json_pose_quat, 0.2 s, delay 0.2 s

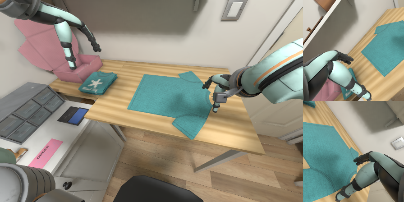R 453 -94 180, 8 1 -100, 97 25 8, 81, tips 13 -10 103, 18 89 104, 3 90 105. L 389 271 326, 0 0 -100, -100 0 0, 81, tips 13 10 103, 18 -89 104, 3 -90 105. Base. Camera 177 24 443, 62 21 -76, 26 -96 -5
{"right": {"position": [0.453, -0.094, 0.180], "rotation": [0.027, 0.612, 0.790, 0.030], "gripper": 0.081, "thumb": [0.013, -0.010, 0.103], "index": [0.018, 0.089, 0.104], "middle": [0.003, 0.090, 0.105]}, "left": {"position": [0.389, 0.271, 0.326], "rotation": [0.001, 0.707, -0.707, 0.000], "gripper": 0.081, "thumb": [0.013, 0.010, 0.103], "index": [0.018, -0.089, 0.104], "middle": [0.003, -0.090, 0.105]}, "base": [0.000, 0.000, 0.000]}

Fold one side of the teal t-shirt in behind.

{"right": {"position": [0.441, -0.102, 0.171], "rotation": [0.002, 0.644, 0.765, -0.001]}, "left": {"position": [0.389, 0.271, 0.325]}}
